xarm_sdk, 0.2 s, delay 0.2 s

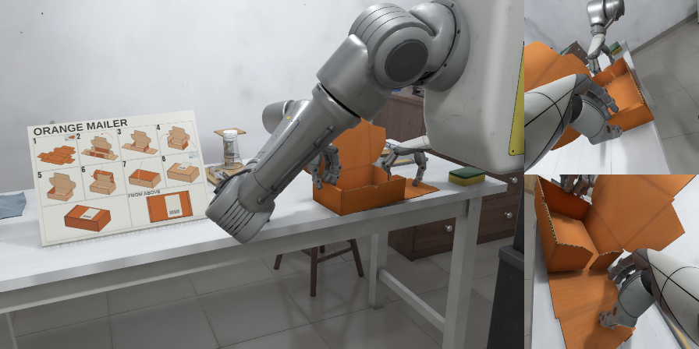R 569 -167 774, 10 12 -99, 64 75 16, 62, tips 12 12 133, 25 90 136, 7 91 135, -11 91 131. L 511 119 830, 3 -11 -99, -26 96 -11, 21, tips 15 -31 134, 25 -71 136, 6 -65 131, -11 -68 130. Base. Camera -555 670 1263, 89 -31 -32, -34 -94 -3
right.set_servo_cartesian([569.0, -167.4, 774.3, 171.0, 0.2, 139.3])
right.set_gripper_position(512)
right.move_thumb(12.3, 11.7, 133.4)
right.move_index(24.9, 90.3, 135.7)
right.move_middle(6.5, 90.5, 135.2)
right.move_ring(-11.2, 91.0, 131.3)
left.set_servo_cartesian([510.6, 118.7, 830.1, -173.6, -0.1, -164.6])
left.set_gripper_position(174)
left.move_thumb(15.2, -30.6, 134.5)
left.move_index(25.3, -71.0, 135.5)
left.move_middle(6.3, -65.2, 130.6)
left.move_ring(-11.4, -68.5, 130.1)
base.move(0.0, 0.0, 0.0)

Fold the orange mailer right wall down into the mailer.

right.set_servo_cartesian([569.5, -166.3, 767.7, 170.2, -0.2, 139.2])
right.set_gripper_position(511)
right.move_thumb(12.1, 12.1, 134.2)
right.move_index(24.9, 89.6, 135.8)
right.move_middle(6.6, 90.6, 135.2)
right.move_ring(-11.0, 91.3, 131.3)
left.set_servo_cartesian([512.6, 111.0, 812.6, -177.2, 0.1, -171.3])
left.set_gripper_position(233)
left.move_thumb(15.0, -30.8, 134.3)
left.move_index(25.0, -70.8, 135.5)
left.move_middle(6.3, -80.1, 140.8)
left.move_ring(-11.4, -76.4, 133.2)
